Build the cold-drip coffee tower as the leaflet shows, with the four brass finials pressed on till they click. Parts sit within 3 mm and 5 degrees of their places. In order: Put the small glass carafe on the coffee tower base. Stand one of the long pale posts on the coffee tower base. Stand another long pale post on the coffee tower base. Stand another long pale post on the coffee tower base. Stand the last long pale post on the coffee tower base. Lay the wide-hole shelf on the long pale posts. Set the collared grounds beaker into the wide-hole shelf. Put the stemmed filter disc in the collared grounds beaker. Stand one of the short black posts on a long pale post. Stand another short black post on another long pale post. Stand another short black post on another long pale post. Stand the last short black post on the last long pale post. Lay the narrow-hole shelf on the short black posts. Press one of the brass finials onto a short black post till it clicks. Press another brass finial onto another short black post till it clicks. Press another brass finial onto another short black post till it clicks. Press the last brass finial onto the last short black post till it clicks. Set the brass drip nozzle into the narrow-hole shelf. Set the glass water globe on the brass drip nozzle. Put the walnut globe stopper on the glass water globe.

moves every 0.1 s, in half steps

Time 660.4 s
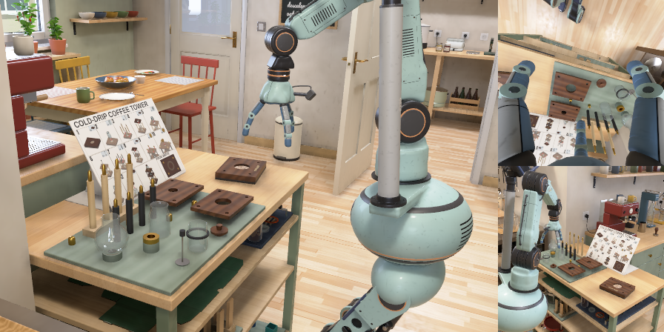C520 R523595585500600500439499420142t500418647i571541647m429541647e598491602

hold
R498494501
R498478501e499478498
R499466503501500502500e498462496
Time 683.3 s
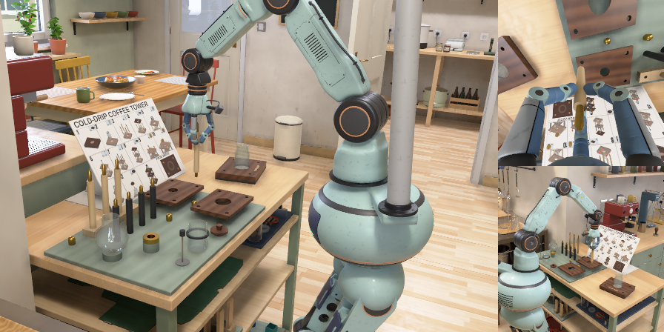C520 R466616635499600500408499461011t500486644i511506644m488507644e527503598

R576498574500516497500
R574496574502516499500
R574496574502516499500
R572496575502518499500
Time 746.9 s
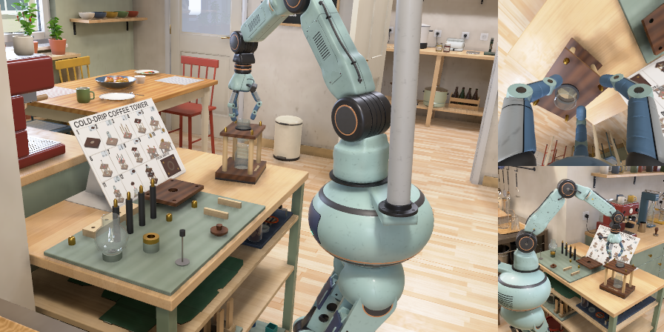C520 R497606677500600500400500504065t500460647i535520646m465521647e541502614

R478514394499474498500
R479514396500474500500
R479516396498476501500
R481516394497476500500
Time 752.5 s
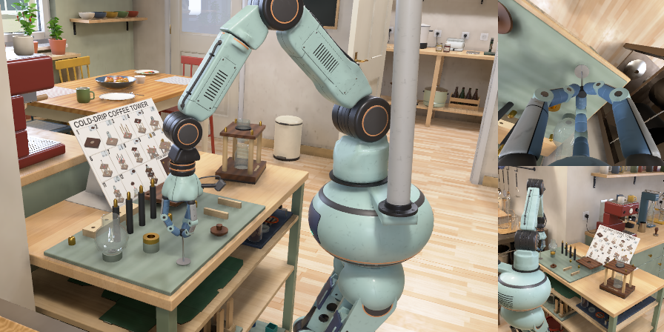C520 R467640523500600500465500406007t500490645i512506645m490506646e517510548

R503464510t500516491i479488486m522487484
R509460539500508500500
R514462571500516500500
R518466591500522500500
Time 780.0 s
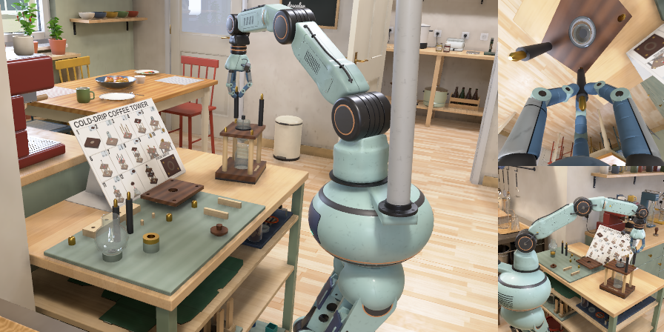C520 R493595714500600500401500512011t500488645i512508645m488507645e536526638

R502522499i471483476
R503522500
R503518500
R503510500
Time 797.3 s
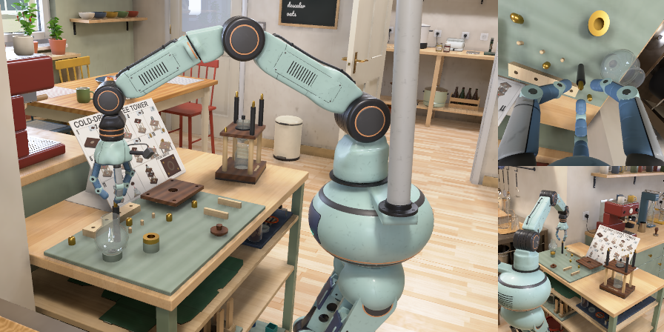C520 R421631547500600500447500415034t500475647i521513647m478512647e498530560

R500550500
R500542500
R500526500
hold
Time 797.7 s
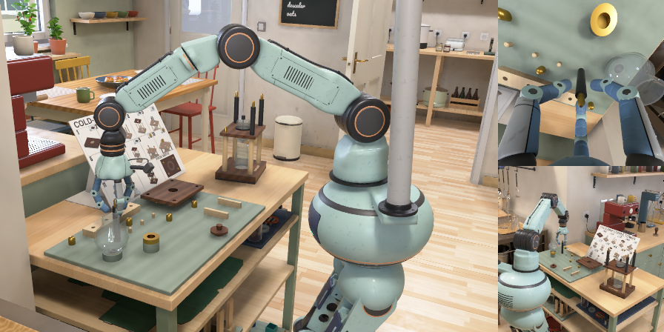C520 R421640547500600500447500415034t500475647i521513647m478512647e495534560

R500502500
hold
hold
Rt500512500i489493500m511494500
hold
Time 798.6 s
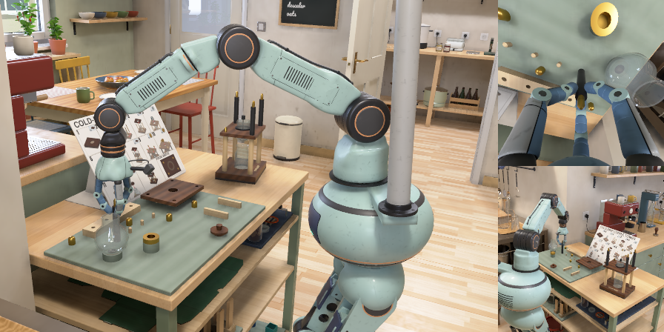C520 R421640547500600500447500415013t500486646i512507647m487508647e495534560

R500490500t500516491i478487485m522487485
R500472500t500516490i477487484m523487484
R506452513500502500500t500518489i475486482m525486482
R517440533500506500500t500519489
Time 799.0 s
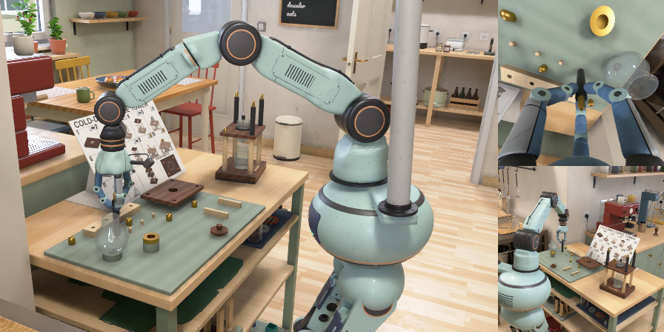C520 R421635548500600500447500415011t500487645i512507646m488507646e497531561

R528444557500512500500t500520488i473485480m527485480
R538458575502516499500t500521488i473485479m528484479
R543466587502518499500
R544470588500518500500
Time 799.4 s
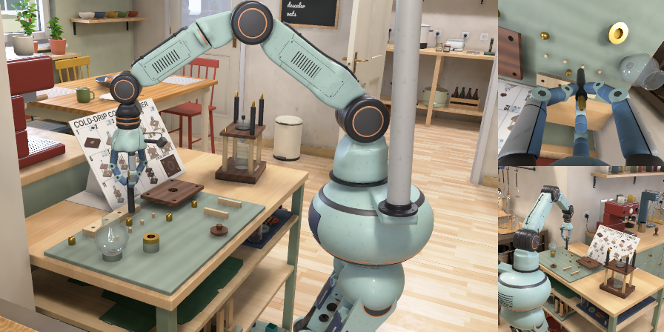C520 R428624563500600500438500422011t500487645i512507646m488507646e504519568

R542470589500518500500
R544468591500518497500
R544468588500518497500
R544470588502520499500
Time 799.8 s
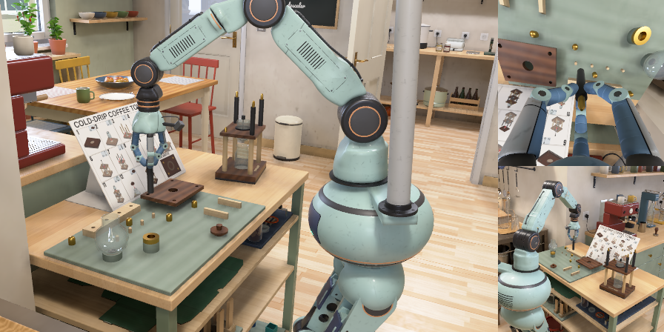C520 R438618583500600499428499431011t500487645i512507646m488507646e512510577

R544470588502520499500
R541470588502518499500
R541470588500518500500
R544470588500518500500
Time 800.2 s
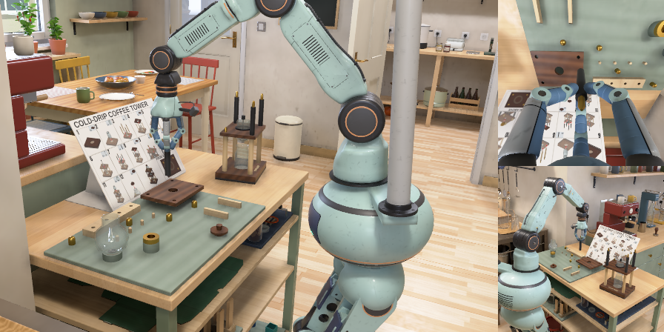C520 R447611602500600500419499442011t500487645i512507646m488507646e520504585

R544468588502518499500
R544470588502518499500
R543470587502518499500
R542470589502520499500
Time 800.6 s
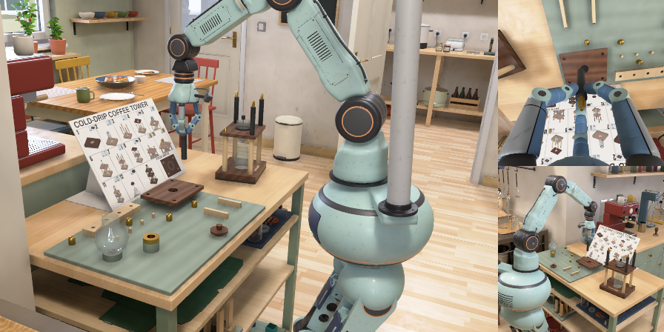C520 R456605622500600500411499454011t500487645i512507646m488507646e527501591

R542468589502520499500
R544470588500518500500
R544470588500518500500
R541470588502518499500
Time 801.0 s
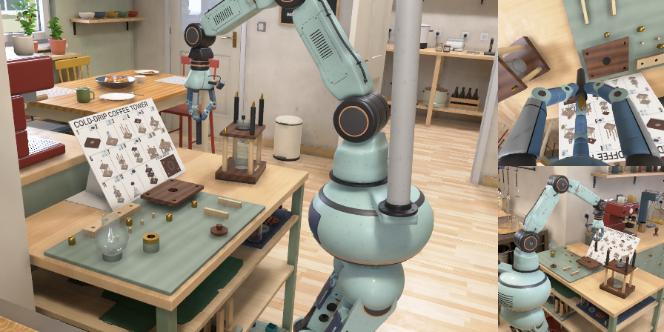C520 R466598642499600500406499467011t500487645i512507646m488507646e532499598

R543470587502518499500
R542470589502518499500
R542472589502518499500
R542474589500520500500
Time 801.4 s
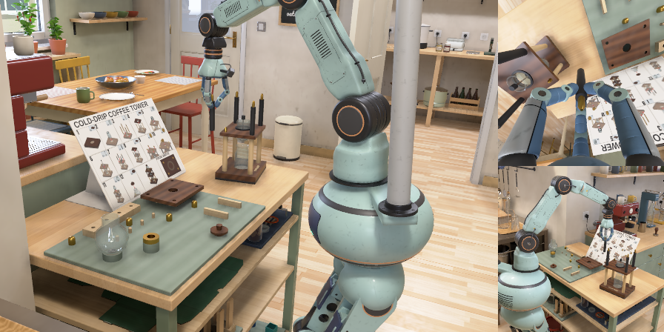C520 R475591661500600500402500480011t500487645i512507646m488507646e535500605

R541478585500518500500
R538486578502516499500
R529496561502514499500
R521510545502510499500
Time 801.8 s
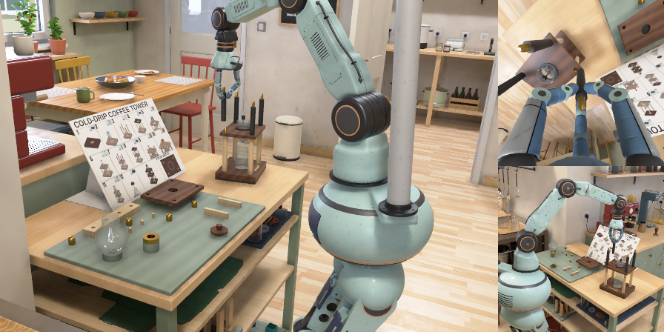C520 R483588678500600500400500493011t500487645i512507646m488507646e537503613

R513518525
R505520509500502500500
R501514502
R500508500
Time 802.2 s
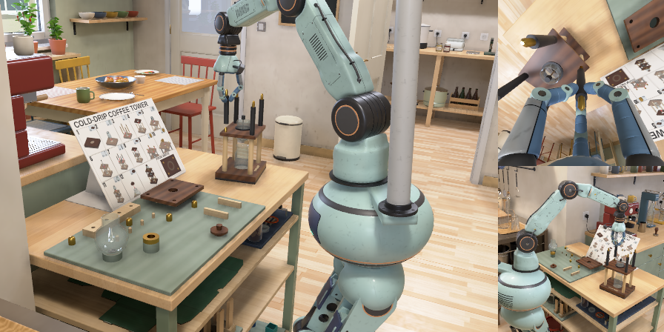C520 R485592681500600500400500495011t500487645i512507646m488507646e537505616

hold
hold
hold
hold
R499510498
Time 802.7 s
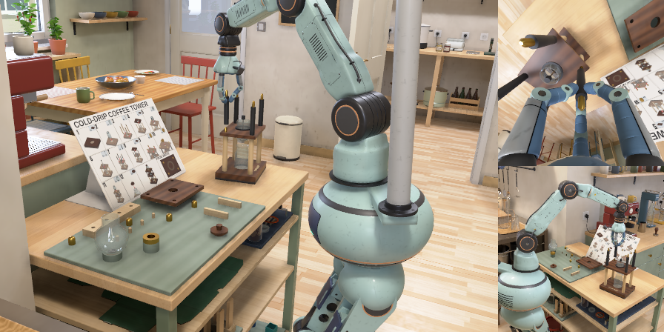C520 R485592681500600500400500495011t500487645i512507646m488507646e537505616

R497518500
R497522500
R502524499
R503522497
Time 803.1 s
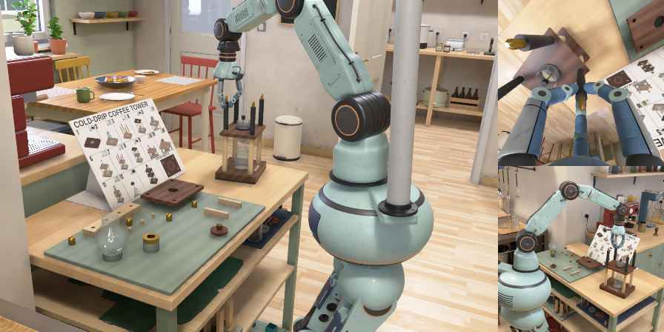C520 R485597681500600500400500495011t500487645i512507646m488507646e536506616

R503518500
R502510499
hold
R500500500
hold
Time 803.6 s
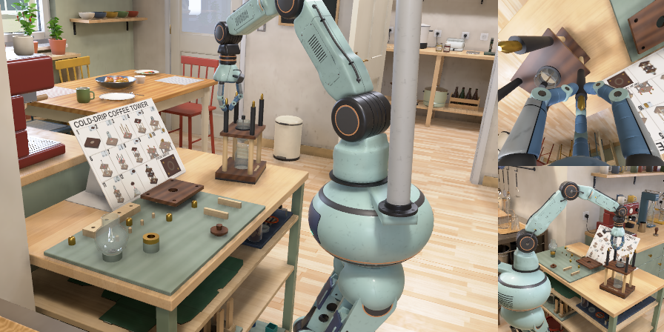C520 R485599681500600500400500495011t500487645i512507646m488507646e536506617

Rt500516491i478489486m522488485
Rt500505497i492496496m508496496
Rt500499500i501500500m499500500
Rt500497500i503501500m497501500
Rt500496500i504502500m496502500
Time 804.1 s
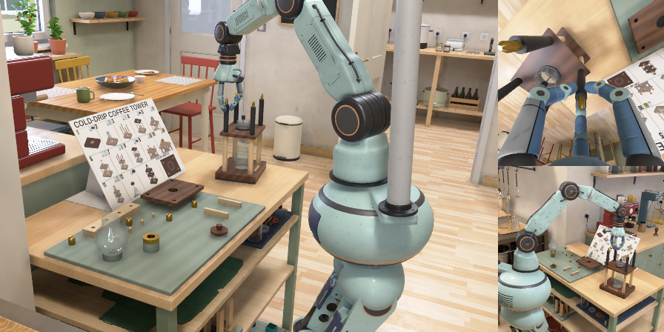C520 R485599681500600500400500495016t500484646i514508647m486508647e536506617

Rt500482500i515509499m485509499
Rt500472501i524515500m476514500
Rt500470500i526516500m474515500
Rt500481500
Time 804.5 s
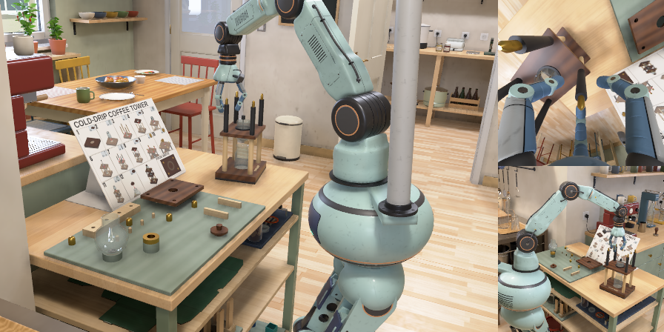C520 R485599681500600500400500495066t500458647i535520647m465520647e536506617

Ri509505500
hold
Rm499501500
R499498498
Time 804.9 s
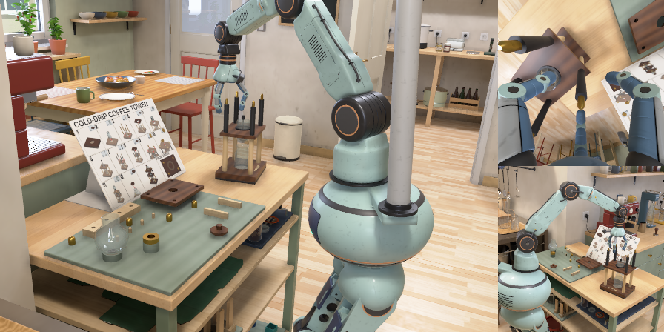C520 R485599681500600500400500495085t500449646i543525647m456525646e536506617

R495484494
R487474487500504500500
R467484463500510500500
R444504438500516500500
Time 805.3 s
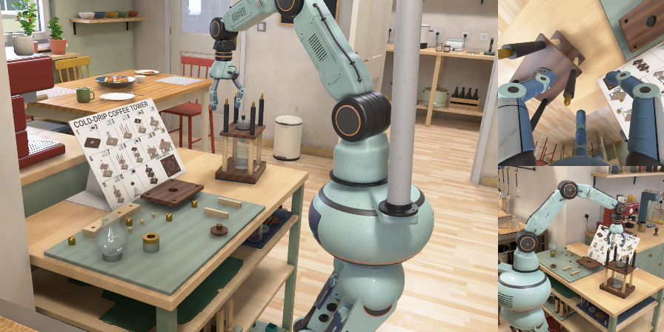C520 R479596675500600500400500500085t500449646i543525647m456525646e535505614

R433518428500518500500
R432528426500518500500
R431538425500518500500
R435542430500518500500
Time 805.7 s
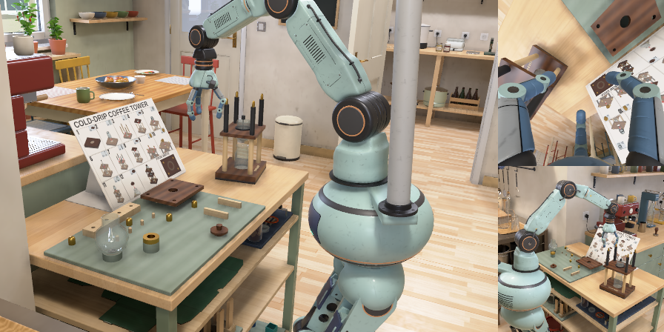C520 R465603659501600500401501514085t500449646i543525647m456525646e528506608

R437550430498518501500
R439556431500516503500
R441560434501516502500
R444564438500514500500
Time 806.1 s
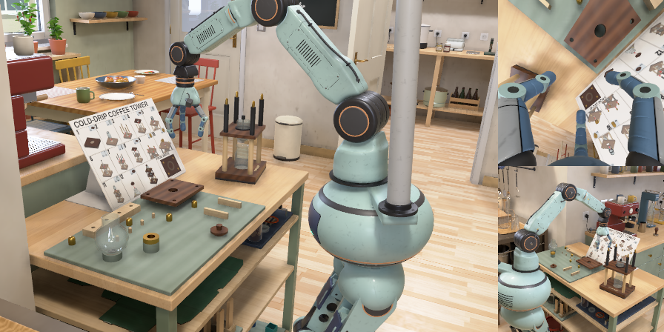C520 R452615644501600501404500527085t500449646i543525647m456525646e519512604

R446570441498514501500
R447570445498514501500
R451570447498514501500
R454570450500512503500
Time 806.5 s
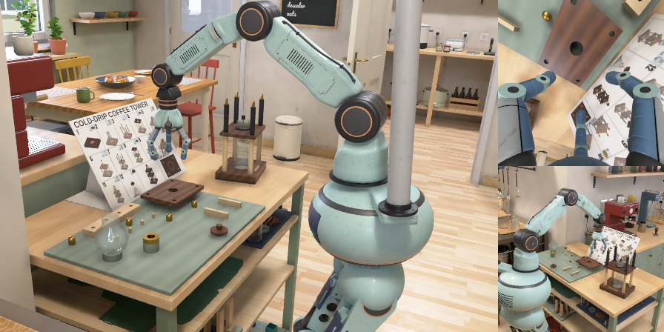C520 R440631632501600500407501537085t500449646i543525647m456525646e509521601

R463566458501510502500
R473558470501508502500
R486554483
R494548492
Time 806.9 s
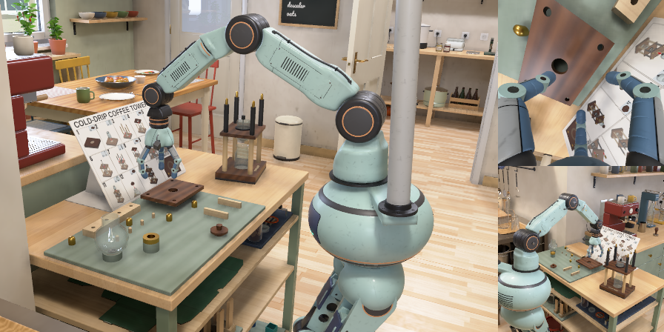C520 R435643626500600500409500541085t500449646i543525647m456525646e502530599

R496536498
R500524500
R500512500
R500506500
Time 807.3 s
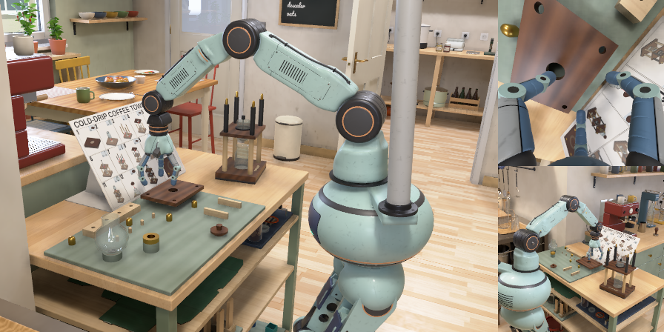C520 R435648626500600500409500541085t500449646i543525647m456525646e500533600

hold
hold
hold
R500512500
R498524501500502500500
